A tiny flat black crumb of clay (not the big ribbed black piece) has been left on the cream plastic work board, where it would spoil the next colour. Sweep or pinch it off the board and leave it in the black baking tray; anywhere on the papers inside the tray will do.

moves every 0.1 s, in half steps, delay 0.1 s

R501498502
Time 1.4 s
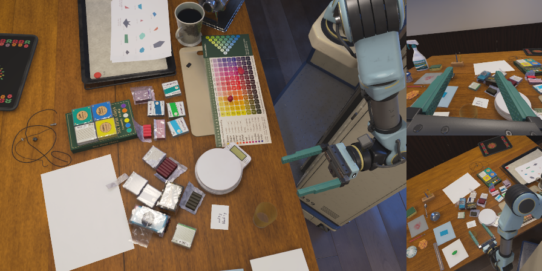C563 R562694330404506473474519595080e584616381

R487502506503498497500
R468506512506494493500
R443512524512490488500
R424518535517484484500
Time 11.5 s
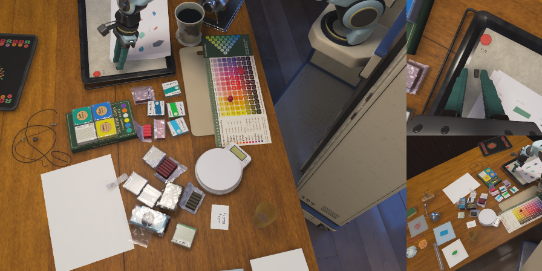C563 R440743447469593480447500585024e530629449

R510428508500500500540
R510444507499500498540
R509460505499500498540
R505478502500500500535
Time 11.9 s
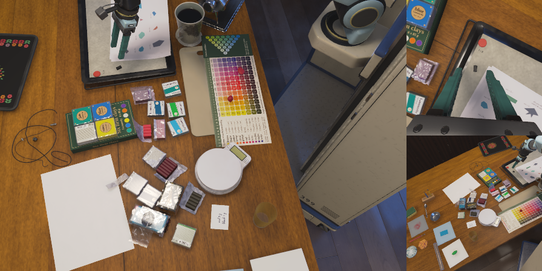C563 R442730449469593480447501585054e535621449

R503490501
hold
hold
hold
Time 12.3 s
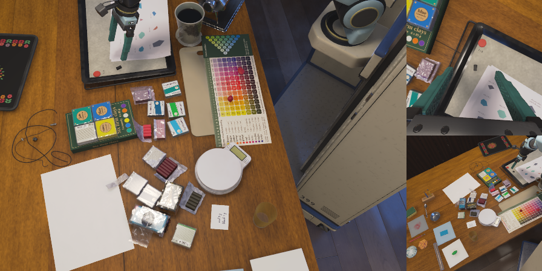C563 R442729449469593480447500585080e535620448

hold
hold
hold
hold
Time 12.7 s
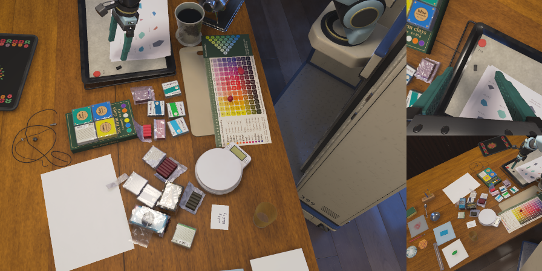C563 R442729449469593480447500585080e535620448

hold
hold
hold
hold
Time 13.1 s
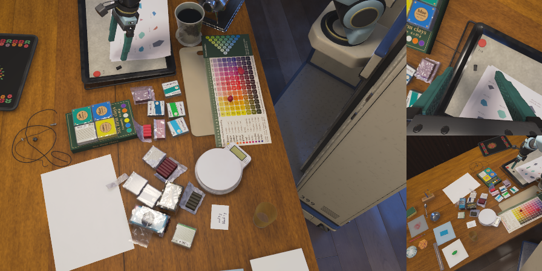C563 R442729449469593480447500585080e535620448

done
